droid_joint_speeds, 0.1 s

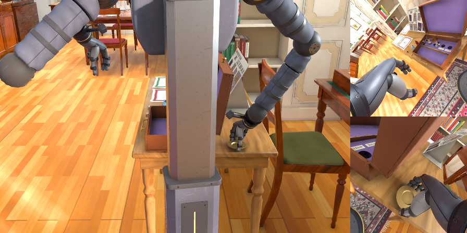R joints 26 49 -104 82 -45 -37 140, 321 -276 19, 3 15 -99, 100 0 3, 73, tips 15 4 125, 21 91 126, 3 92 125, -13 87 122, -28 89 109. L joints -27 46 16 143 53 -73 -1, 331 268 377, 0 0 -100, -86 51 0, 52, tips 15 -13 125, 23 -81 126, 6 -80 125, -10 -40 66, -22 -39 59. Torso joints 941. Base. Camera -1038 172 742, 91 -13 -39, -14 -99 -2

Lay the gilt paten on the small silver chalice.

[0.04, 0.00, 0.03, -0.08, 0.00, 0.11, 0.02, 0.40, 0.000, 0.000, 0.000, 0.000, 0.000, 0.000, 0.000, 0.000, 0.000, 0.000, 0.000, 0.000, 0.000, 0.000, 0.000, 0.00, 0.00, 0.00, 0.00, 0.00, 0.00, 0.00, 0.46, 0.000, 0.000, 0.000, 0.000, 0.000, 0.000, 0.000, 0.000, 0.000, 0.000, 0.000, 0.000, 0.000, 0.000, 0.000, 0.000, 0.000, 0.000, 0.00]
